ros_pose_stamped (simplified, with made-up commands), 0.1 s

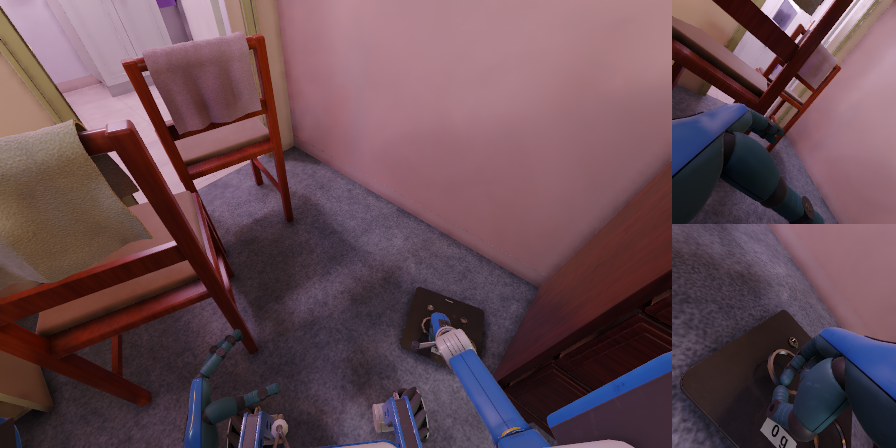R 443 -330 35, 0 1 -100, 93 -36 0, 0, tips 18 35 106, 19 54 108, 6 45 63. L 299 121 399, 62 -77 -14, -78 -62 -3, 96, tips 15 12 123, 21 -106 124, 4 -106 125. Base. Head -5 48. Camera 129 -7 930, 67 -6 -74, -9 -100 0
right_pose: {position: {x: 0.4434, y: -0.3305, z: 0.0349}, orientation: {x: -0.825, y: -0.565, z: -0.002, w: 0.002}}
right_gripper: {position: 0.0000}
right_thumb: {thumb_x: 0.0178, thumb_y: 0.0355, thumb_z: 0.1062}
right_index: {index_x: 0.0189, index_y: 0.0536, index_z: 0.1077}
right_middle: {middle_x: 0.0064, middle_y: 0.0446, middle_z: 0.0631}
left_pose: {position: {x: 0.2986, y: 0.1213, z: 0.3992}, orientation: {x: 0.674, y: -0.337, z: 0.597, w: 0.275}}
left_gripper: {position: 0.0960}
left_thumb: {thumb_x: 0.0151, thumb_y: 0.0119, thumb_z: 0.1231}
left_index: {index_x: 0.0212, index_y: -0.1056, index_z: 0.1243}
left_middle: {middle_x: 0.0041, middle_y: -0.1062, middle_z: 0.1253}
base: {forward: 0.0000, left: 0.0000, turn_left: 0.000}
head: {pan: -0.089, tilt: 0.837}

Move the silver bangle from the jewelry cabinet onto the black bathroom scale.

right_pose: {position: {x: 0.4436, y: -0.3305, z: 0.0310}, orientation: {x: -0.825, y: -0.565, z: -0.002, w: 0.002}}
right_gripper: {position: 0.0004}
right_thumb: {thumb_x: 0.0186, thumb_y: 0.0390, thumb_z: 0.1043}
right_index: {index_x: 0.0198, index_y: 0.0489, index_z: 0.1048}
right_middle: {middle_x: 0.0064, middle_y: 0.0446, middle_z: 0.0630}
left_pose: {position: {x: 0.2986, y: 0.1212, z: 0.3992}, orientation: {x: 0.674, y: -0.336, z: 0.598, w: 0.275}}
head: {pan: -0.086, tilt: 0.837}
